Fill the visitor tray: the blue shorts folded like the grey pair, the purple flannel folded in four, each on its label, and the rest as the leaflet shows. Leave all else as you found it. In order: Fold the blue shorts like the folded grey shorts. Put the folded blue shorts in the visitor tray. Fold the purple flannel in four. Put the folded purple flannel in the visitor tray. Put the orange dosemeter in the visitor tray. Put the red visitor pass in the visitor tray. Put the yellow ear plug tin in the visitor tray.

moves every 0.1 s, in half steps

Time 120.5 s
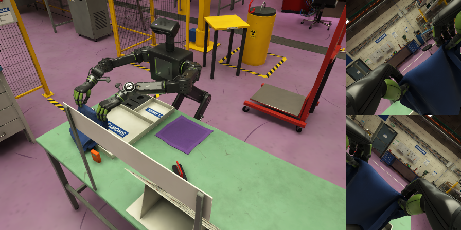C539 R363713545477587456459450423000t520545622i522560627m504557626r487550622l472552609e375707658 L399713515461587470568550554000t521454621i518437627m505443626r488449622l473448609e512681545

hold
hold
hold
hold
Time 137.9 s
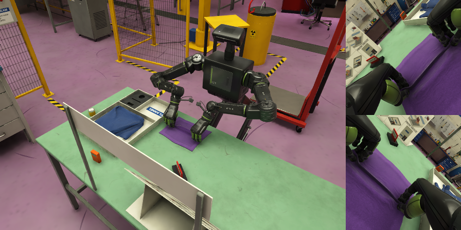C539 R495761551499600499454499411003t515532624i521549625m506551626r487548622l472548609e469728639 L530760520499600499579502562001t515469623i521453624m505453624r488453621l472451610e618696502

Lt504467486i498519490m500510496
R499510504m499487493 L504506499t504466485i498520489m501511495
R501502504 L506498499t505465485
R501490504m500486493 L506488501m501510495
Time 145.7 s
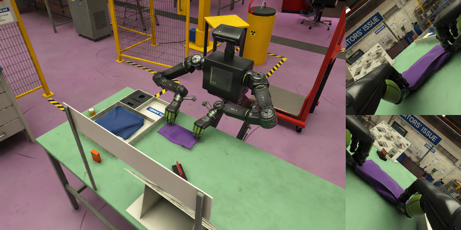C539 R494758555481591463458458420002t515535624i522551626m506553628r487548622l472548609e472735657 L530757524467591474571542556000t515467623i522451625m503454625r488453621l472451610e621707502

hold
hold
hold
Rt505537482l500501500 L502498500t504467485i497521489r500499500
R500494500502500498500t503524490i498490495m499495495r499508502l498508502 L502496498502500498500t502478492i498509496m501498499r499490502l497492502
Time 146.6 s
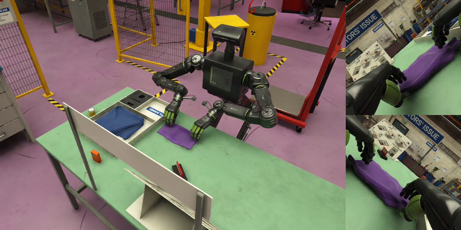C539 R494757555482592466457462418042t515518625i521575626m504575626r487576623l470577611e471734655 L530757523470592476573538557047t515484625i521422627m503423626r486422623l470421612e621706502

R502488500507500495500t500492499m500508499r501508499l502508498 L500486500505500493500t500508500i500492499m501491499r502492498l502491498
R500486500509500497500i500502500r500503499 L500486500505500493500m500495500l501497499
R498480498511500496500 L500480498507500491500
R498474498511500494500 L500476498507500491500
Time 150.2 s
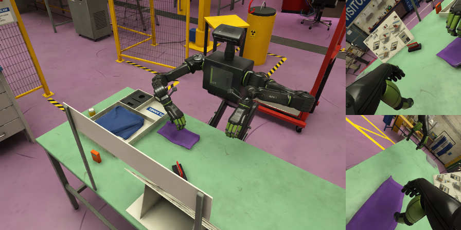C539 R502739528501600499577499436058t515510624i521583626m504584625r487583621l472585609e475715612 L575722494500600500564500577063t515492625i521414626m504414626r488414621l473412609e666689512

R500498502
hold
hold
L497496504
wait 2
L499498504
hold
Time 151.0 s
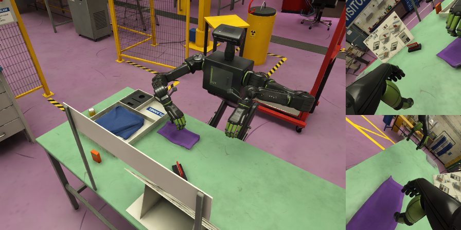C539 R502739528501600499577499436058t515510624i521583626m504584625r487583621l472585609e475715612 L575722494500600500564500577063t515492625i521414626m504414626r488414621l473412609e666689512

R499504504
R501516506e497504508
R503528509
R504538511
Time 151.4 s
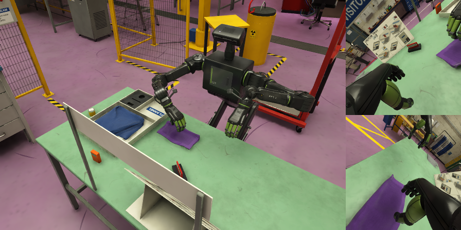C539 R503743529501600499577499436058t515510624i521583626m504584625r487583621l472585609e474716613 L575722494500600500564500577063t515492625i521414626m504414626r488414621l473412609e666689512

R506544513
R506546513
R506546513
R506544513
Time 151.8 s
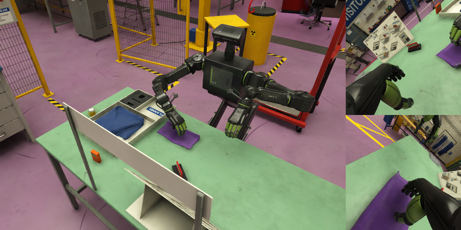C539 R504754531501600499577499436058t515510624i521583626m504584625r487583621l472585609e474722616 L575722494500600500564500577063t515492625i521414626m504414626r488414621l473412609e666689512

R504540511
R505528509
R503516507
hold
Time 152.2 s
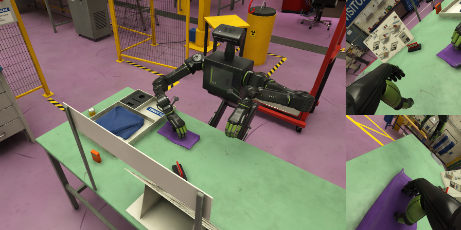C539 R505759533501600499577499436058t515510624i521583626m504584625r487583621l472585609e475725619 L575722494500600500564500577063t515492625i521414626m504414626r488414621l473412609e666689512

hold
hold
Rt501500501
hold
R497500504
hold
Rt501500500
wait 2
R500502502
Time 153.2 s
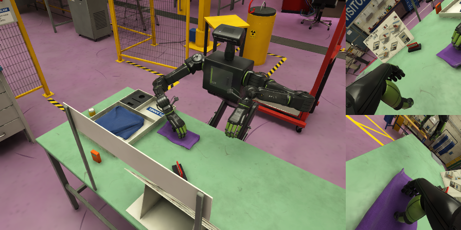C539 R505759533501600499577499436057t515511625i521583626m504584625r487583621l472585609e475726619 L575722494500600500564500577063t515492625i521414626m504414626r488414621l473412609e666689512

R500504502
R500504502
R500506502
Rt501499499m500499500
R499506504
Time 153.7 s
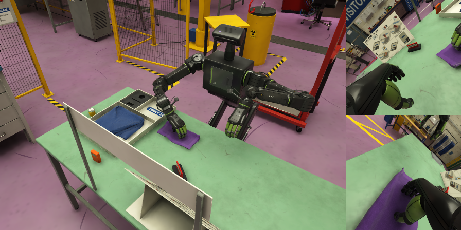C539 R505760533500600499577499436058t515511624i521583626m504583625r487583621l472585609e475726619 L575722494500600500564500577063t515492625i521414626m504414626r488414621l473412609e666689512

R499508504 L500498502
hold
Rm500499501
Rt501500501i500500499
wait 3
R499508504t501505501i500494501m500494500r500495500l500494500
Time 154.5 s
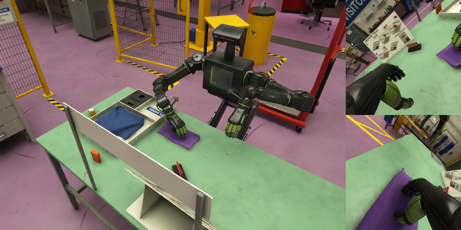C539 R505760533500600499577499436057t515511624i521583625m504583626r487583621l472585609e475726619 L575722494500600500564500577063t515492625i521414626m504414626r488414621l473412609e666689512

Rt500505500
Rr500495500l500495500
Ri500495500m500494500r500495500l500494500
Rt501505500i500494500m500494500r500495500l500494500
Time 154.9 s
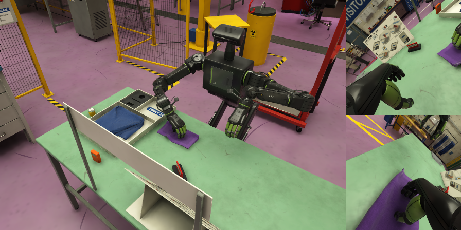C539 R505760533500600499577499436049t514512624i521576626m504576626r487576621l472577609e475726619 L575722494500600500564500577063t515492625i521414626m504414626r488414621l473412609e666689512

Rm500494500r500495500l500494500
Rt501505500i500494500m500494500r500495500l500495500
Rt501506500i500494500m500494500r500495500l500495500
Ri500494500m500494500r500495500l500495500
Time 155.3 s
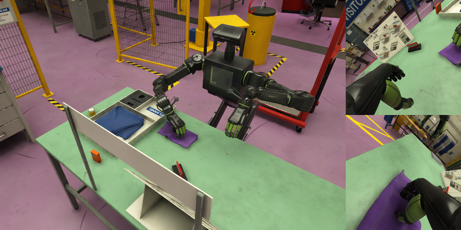C539 R505760533500600499577499436040t515514624i521570626m504569626r487570621l472570609e475726619 L575722494500600500564500577063t515492625i521414626m504414626r488414621l473412609e666689512

Rt500506500i500494500m500494500r500495500l500495500
Rt500501500i500494500m500494500r500495500l500495500
Ri500493500m500494500r500495500l500495500
Ri500493500m500494500r500495500l500495500
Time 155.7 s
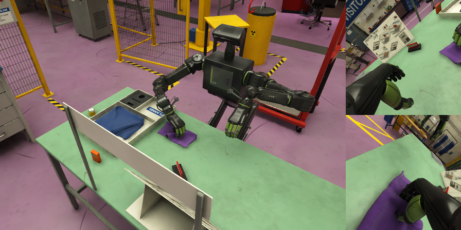C539 R505760533500600499577499436033t514515624i521563626m504562626r487564621l472564609e475726619 L575722494500600500564500577063t515492625i521414626m504414626r488414621l473412609e666689512

Ri500493499m500494499r500495500l500495500
Ri500493499m500494499r500495500l500495500
Ri500493500m500494500r500495500l500495500
Ri500495500r500495500l501495500
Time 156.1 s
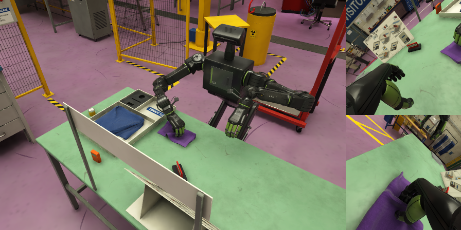C539 R505760533500600499577499436026t514514624i521555626m504555625r487558622l472557609e475726619 L575722494500600500564500577063t515492625i521414626m504414626r488414621l473412609e666689512

Ri500494499m500495500r500495500l501495500
Rt501501500i500493499m500494500r500495500l500495500
Rm500494500r500495500l500495500
Ri500495499m500495500r500495500l500495500
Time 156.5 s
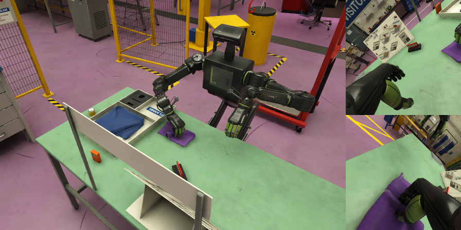C539 R505760533500600499577499436020t514514624i521549625m504549626r487551622l472551609e475726619 L575722494500600500564500577063t515492625i521414626m504414626r488414621l473412609e666689512

R499510504t502521497i499493497m501496497r500495500
Rt503536492i498486494m501493496
R499508504t505545485i498482490m501491494
Rt505539486i497482491m501490495
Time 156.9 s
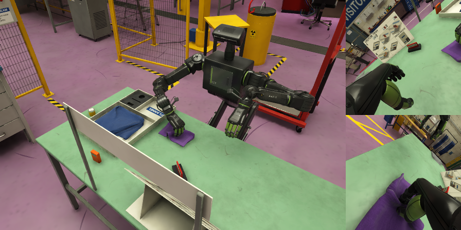C539 R505760533500600499577499436007t514525624i521546624m504548625r487548622l472548609e475726619 L575722494500600500564500577063t515492625i521414626m504414626r488414621l473412609e666689512

R500508502t505540485i497481490m501489495
hold
Rt506541484
Rt506541483
R500508502
R500506502
R500504502
hold
R500502502
hold
Rt506541483
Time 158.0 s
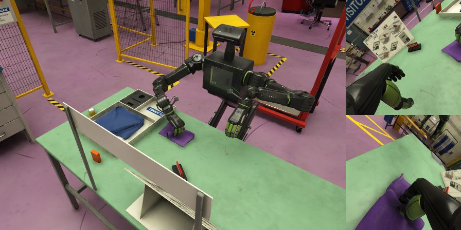C539 R505760533501600499577499436006t514526624i521547624m503548626r487549622l472548609e475726619 L575722494500600500564500577063t515492625i521414626m504414626r488414621l473412609e666689512

R502500502
hold
R500498502
R500492502
R499482504
R497472504
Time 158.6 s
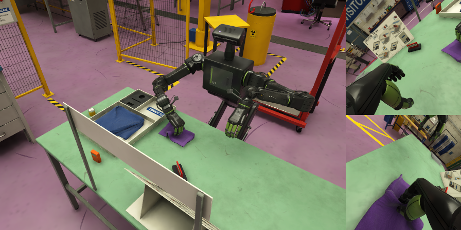C539 R504757533501600499577499436006t514526624i521547624m503548626r487549622l472548609e474725619 L575722494500600500564500577063t515492625i521414626m504414626r488414621l473412609e666689512

R495462505
R497456508
R499454508500500498500
R499454506
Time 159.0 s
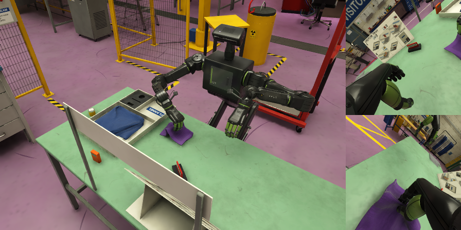C539 R504749534501600499577498436006t514526624i521547624m503548626r487549622l472548609e473722618 L575722494500600500564500577063t515492625i521414626m504414626r488414621l473412609e666689512

R497456506
R499456506498500498500
R501456506
R501454506498500498500
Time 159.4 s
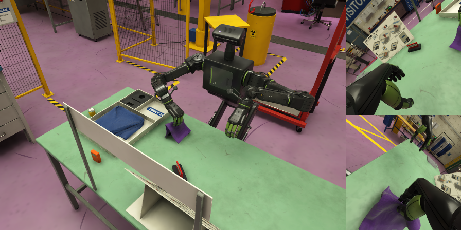C539 R504740535502600498577497436006t514526624i521547624m503548626r487549622l472548609e472718618 L575722494500600500564500577063t515492625i521414626m504414626r488414621l473412609e666689512

R501456506498500498500
R501456506498500498500
R501456508498500498500
R501458508498500498500
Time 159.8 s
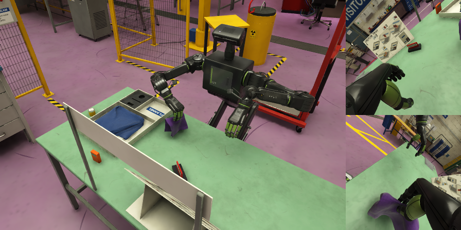C539 R504731535504600497577495436006t514527624i521547625m503548626r487549622l472548609e472714617 L575722494500600500564500577063t515492625i521414626m504414626r488414621l473412609e666689512

R501460506498500498500
R501468506498500498500
R501474504
R499482504498500500500
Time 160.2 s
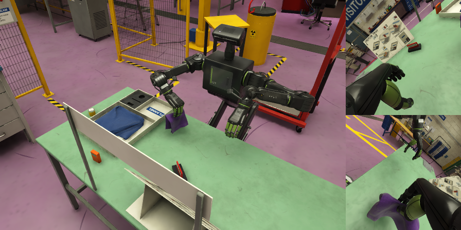C539 R504724536505600496577493436006t514527624i521547625m503548626r487549622l472548609e472711616 L575722494500600500564500577063t515492625i521414626m504414626r488414621l473412609e666689512

hold
hold
hold
hold
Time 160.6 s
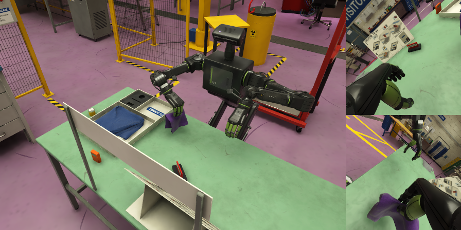C539 R504724536505600496577493436006t514527624i521547625m503548626r487549622l472548609e471711616 L575722494500600500564500577063t515492625i521414626m504414626r488414621l473412609e666689512

hold
hold
hold
hold
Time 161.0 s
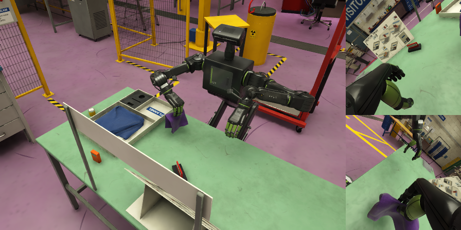C539 R504724536505600496577493436006t514527624i521547625m503548626r487549622l472548609e471711616 L575722494500600500564500577063t515492625i521414626m504414626r488414621l473412609e666689512

hold
hold
hold
hold
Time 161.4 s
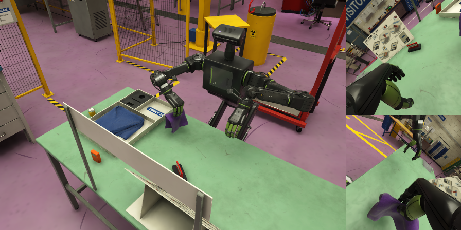C539 R504724536505600496577493436006t514527624i521547625m503548626r487549622l472548609e471711616 L575722494500600500564500577063t515492625i521414626m504414626r488414621l473412609e666689512

hold
hold
hold
hold
hold
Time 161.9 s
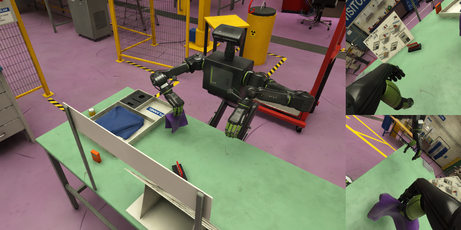C539 R504724536505600496577493436006t514527624i521547625m503548626r487549622l472548609e471711616 L575722494500600500564500577063t515492625i521414626m504414626r488414621l473412609e666689512

hold
hold
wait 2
R497498518498500498500e491498517
R495498532
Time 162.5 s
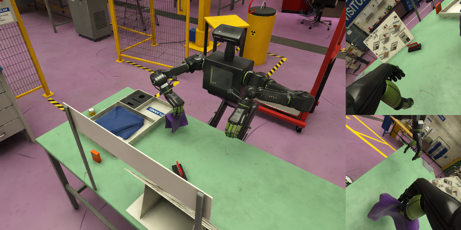C539 R504724537506600496577493437006t514527624i521547625m503548626r487549622l472548609e471711618 L575722494500600500564500577063t515492625i521414626m504414626r488414621l473412609e666690512

R491498545496500497500
R490498553497500495500
R487498557497500495500
R487500555497500495500
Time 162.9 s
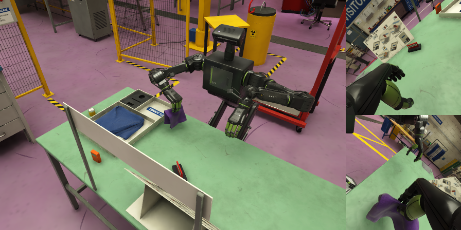C539 R502724547508599493577489437006t514527624i521548625m503548626r487549622l472548609e467713628 L575722494500600500564500577063t515492625i521414626m504414626r488414621l473412609e666690512

R483500554497500495500
R481500554497500495500
R478498553497500495500
R476500551497500495500
